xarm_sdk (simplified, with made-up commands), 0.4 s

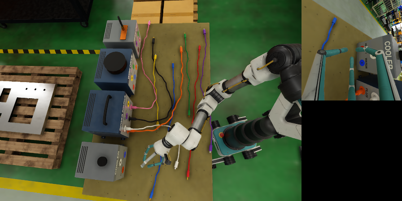R 689 3 105, 71 30 -64, 64 -66 39, 31, tips 0 -22 200, 19 11 200, -19 11 199. Base. Camera 541 16 1089, 2 -34 -94, -96 27 -12
arm.set_servo_cartesian([689.0, 2.6, 104.8, 148.5, -41.1, 65.8])
arm.set_gripper_position(151)
arm.move_thumb(0.0, -21.9, 199.5)
arm.move_index(18.9, 10.8, 199.8)
arm.move_middle(-19.2, 11.1, 199.4)
base.move(0.0, 0.0, 0.0)

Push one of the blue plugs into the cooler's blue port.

arm.set_servo_cartesian([674.1, 90.1, 82.5, 150.0, -40.4, 85.0])
arm.set_gripper_position(152)
arm.move_thumb(0.0, -21.8, 199.5)
arm.move_index(18.5, 10.6, 199.5)
arm.move_middle(-19.1, 10.9, 199.4)
